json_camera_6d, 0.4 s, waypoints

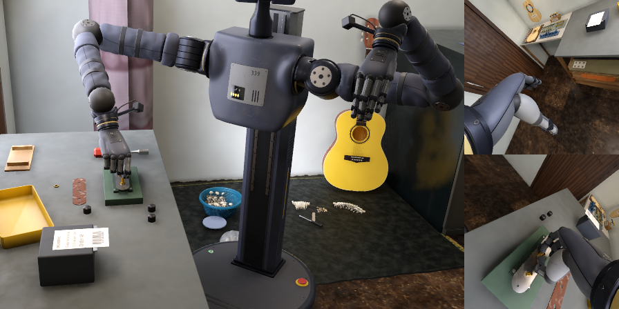R -311 64 1566, -6 91 41, 50 38 -78, 1, tips 17 34 106, 19 57 108, 7 45 62, -10 42 56, -22 42 51. L 301 -110 1280, -6 91 40, 45 -33 83, 96, tips 15 12 123, 21 -106 124, 4 -106 125, -13 -107 122, -28 -104 102. Camera 740, 6 -91 -40
{"right": {"position": [-0.311, 0.064, 1.566], "rotation": [0.862, -0.155, 0.483, 0.503, 0.380, -0.777], "gripper": 0.001, "thumb": [0.017, 0.034, 0.106], "index": [0.019, 0.057, 0.108], "middle": [0.007, 0.045, 0.062], "ring": [-0.010, 0.042, 0.056], "little": [-0.022, 0.042, 0.051]}, "left": {"position": [0.301, -0.110, 1.280], "rotation": [-0.891, -0.231, 0.391, 0.450, -0.333, 0.828], "gripper": 0.096, "thumb": [0.015, 0.012, 0.123], "index": [0.021, -0.106, 0.124], "middle": [0.004, -0.106, 0.125], "ring": [-0.013, -0.107, 0.122], "little": [-0.028, -0.104, 0.102]}}

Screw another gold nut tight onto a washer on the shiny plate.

{"right": {"position": [-0.311, 0.064, 1.568], "rotation": [0.996, 0.029, 0.079, 0.061, 0.408, -0.911], "gripper": 0.000, "thumb": [0.018, 0.039, 0.104], "index": [0.020, 0.051, 0.105], "middle": [0.007, 0.045, 0.062], "ring": [-0.010, 0.042, 0.056], "little": [-0.021, 0.042, 0.051]}, "left": {"position": [0.301, -0.109, 1.280], "rotation": [-0.891, -0.231, 0.392, 0.451, -0.333, 0.828], "gripper": 0.096, "thumb": [0.015, 0.012, 0.123], "index": [0.021, -0.106, 0.124], "middle": [0.004, -0.106, 0.125], "ring": [-0.013, -0.107, 0.122], "little": [-0.028, -0.104, 0.102]}}
